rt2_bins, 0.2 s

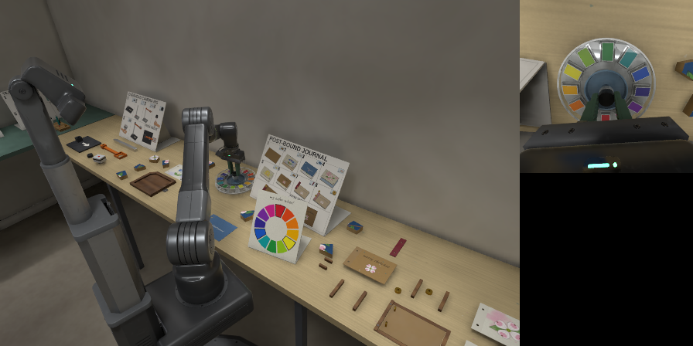R 526 520 63, 0 0 -100, -38 93 0, 27. Base. Camera -181 -726 928, 48 70 -53, 80 -60 -7

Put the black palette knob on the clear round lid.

0 128 128 127 128 128 46 255 128 128 128
